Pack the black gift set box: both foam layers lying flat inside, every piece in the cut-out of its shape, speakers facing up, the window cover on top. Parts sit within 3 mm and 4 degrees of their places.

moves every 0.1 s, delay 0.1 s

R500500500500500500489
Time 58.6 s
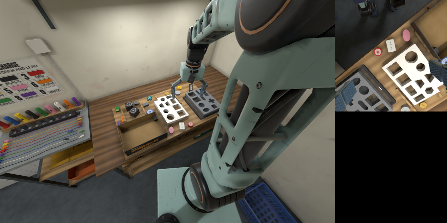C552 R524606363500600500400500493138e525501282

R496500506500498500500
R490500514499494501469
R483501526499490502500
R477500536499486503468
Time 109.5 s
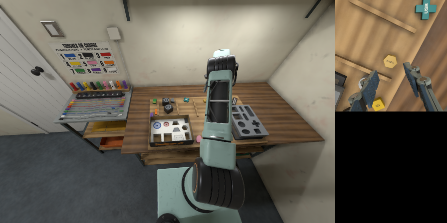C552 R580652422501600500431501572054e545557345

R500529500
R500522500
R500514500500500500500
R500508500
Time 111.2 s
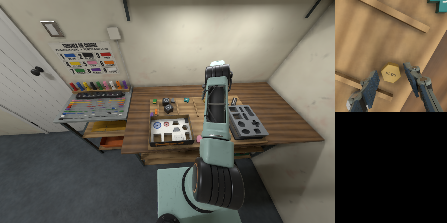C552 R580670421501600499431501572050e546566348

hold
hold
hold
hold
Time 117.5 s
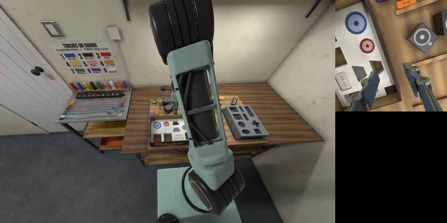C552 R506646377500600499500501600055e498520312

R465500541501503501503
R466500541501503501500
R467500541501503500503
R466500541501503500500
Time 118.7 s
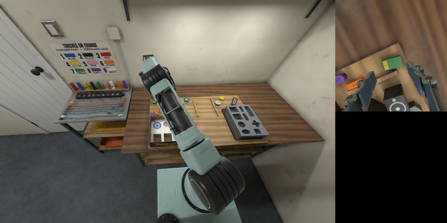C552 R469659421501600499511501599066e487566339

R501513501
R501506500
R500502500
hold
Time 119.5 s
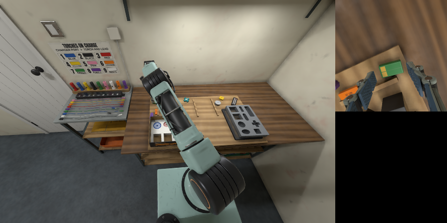C552 R469666421501600500511500599066e486569340

R500509500
R500505500
hold
hold
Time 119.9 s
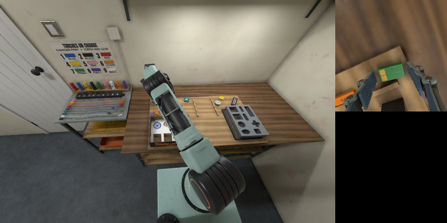C552 R469670421501600500510500599066e486570340

R500500500500500500476
hold
hold
hold
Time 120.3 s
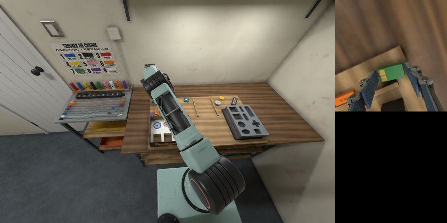C552 R469670421501600500510500599051e486570340

hold
hold
hold
hold
R500488500
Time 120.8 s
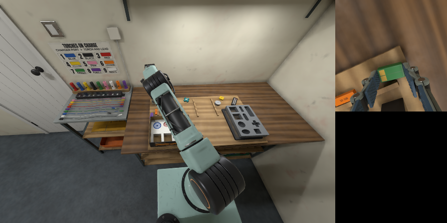C552 R469670421501600500510500599050e486570340

R500475500
R500460500
R501453498
R508453489499499500500
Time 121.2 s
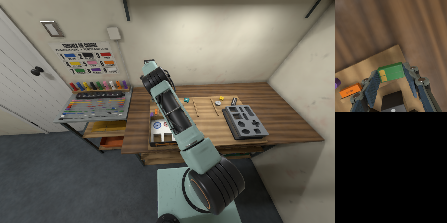C552 R469657422500600501510499599050e487561338

R517462477
R525477466499498500500e499452473
R530492459
R532500456498498499500
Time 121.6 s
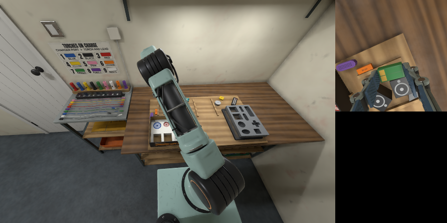C552 R477644410500600500508500600050e487540326

R532500456498497499500
R532500456498497499500
R532500456498498499500
R532500456498498500500
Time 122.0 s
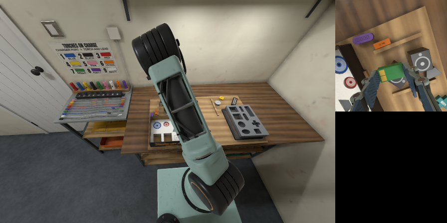C552 R491644391500600499504501600050e493525315

R532500457498497500500
R532500457498497499500
R532500457498498499500
R532499457498498500500
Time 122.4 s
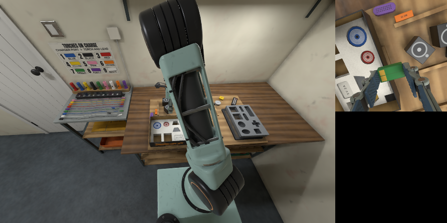C552 R505644371500600497500503600050e501514305

R533499457499498500500
R533500456499498499500
R531501457498497499500
R530506459
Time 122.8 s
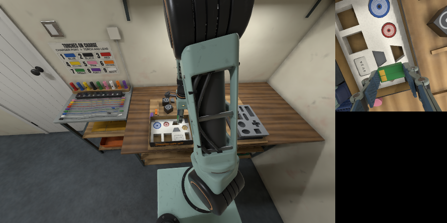C552 R520644352500600497497503600050e511507296

R528513463498498500500
R518524476
R509534489
R503532496
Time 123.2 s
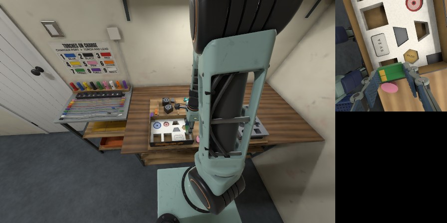C552 R529652338500600495494505600050e513508301

R501522499
R500512500
R500506500
R500503500
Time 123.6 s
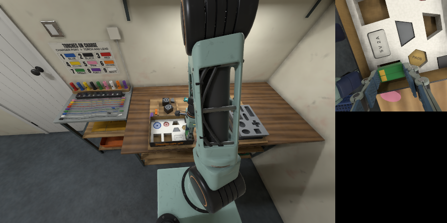C552 R530661338500600494494506600050e513512307

hold
hold
hold
R500500499
R500500497500500499500
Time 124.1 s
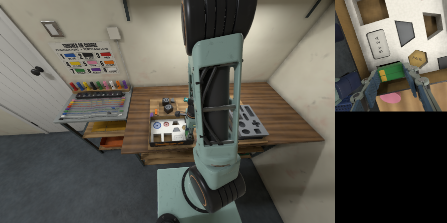C552 R530661338500600495494505600050e514512307

R500501497
R500503499
R500504500
R500503500
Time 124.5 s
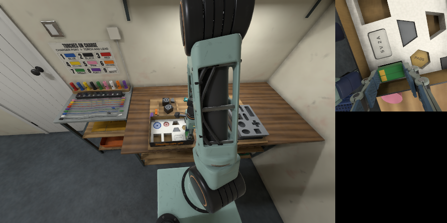C552 R530662337501600494494506600050e513512308

R500503500
R500504499
hold
R500501500
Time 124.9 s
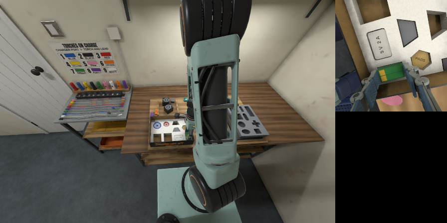C552 R530664336501600494494506600050e513513309

hold
hold
hold
R500500500500500500510
R500500500500500500505
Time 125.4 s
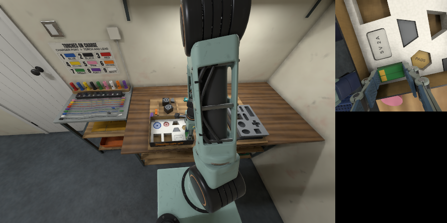C552 R530664337501600495494505600053e513513309

hold
hold
R500494500
R500483500
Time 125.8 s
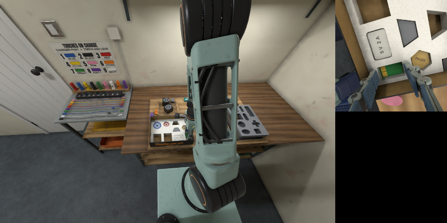C552 R530663337501600495494505600055e513513308

R499471501500497500500
R498463506500493500500
R497467511500489501500
R497478514500485501500
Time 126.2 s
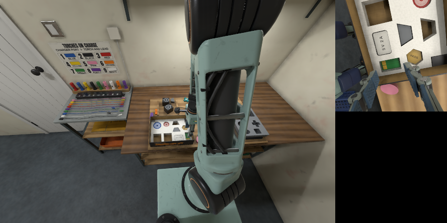C552 R529649339500600495484505599055e514506295

R497490516499483500500
R497496517500482500500
R496498517500482501503
R496499517500482501500
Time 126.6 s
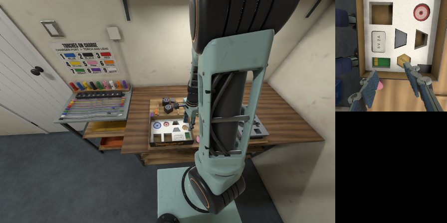C552 R528646346501600495459505591055e515506297

R496500517500482501500
R496500517500482501500
R497500517501483501500
R497500516501483501500
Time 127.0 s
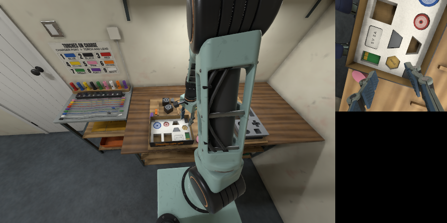C552 R526646354501600495436504576058e515508301

R497500516501482501500
R496500517500482501500
R496500517500482501500
R496500517501482501500
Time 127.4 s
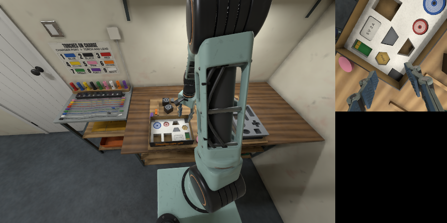C552 R525646361501600496417503555058e515511305

R497500516501483501500
R497500516501483501500
R496500517500482501503
R496500517500482500500
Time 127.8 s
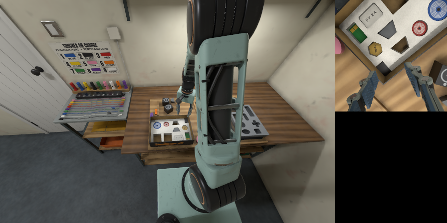C552 R523646369501600496405502531060e516513310

R497500517501482500500
R496500516501482501500
R497500516501483501500
R496500516500483501500
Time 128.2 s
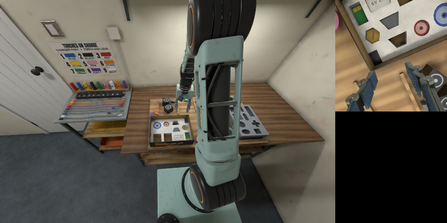C552 R522646376501600497400501504061e518515314

R496500516500482501500
R497500517501482500500
R497501517501482500500
R496500517501482501500
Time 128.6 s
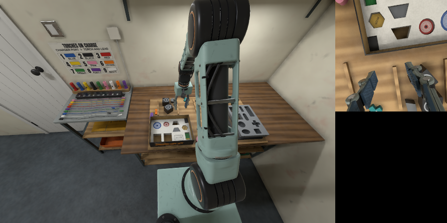C552 R520646383501600497403501476061e519518318

R496500517500483501500
R496500516500483500500
R496500516501482500503
R496500517501482501500
